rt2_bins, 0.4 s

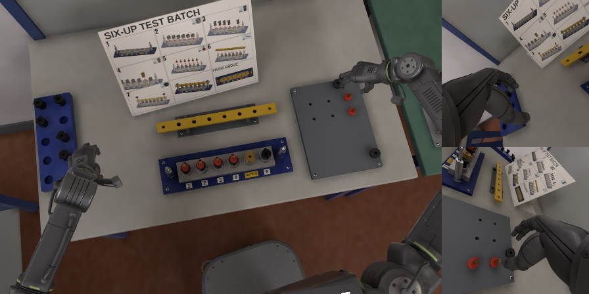R 567 -417 100, 0 1 -100, 62 79 1, 45, tips 13 10 104, 20 68 105, 6 68 105, -8 33 56, -18 33 50. L 543 329 184, 0 0 -100, -100 0 0, 52, tips 12 -7 104, 20 -72 105, 5 -72 105, -8 -34 55, -18 -33 50. Base. Camera 246 88 1170, 24 -7 -97, -30 -95 0

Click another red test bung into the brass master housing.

0 129 124 100 128 129 130 113 128 128 128 128 128 128 128 128 128 128 128 128 128 128 128 128 128 128 128 128 128 89 128 128 128 128 128 128 128 128 128 128 128 128 128 128 128 128 128 128
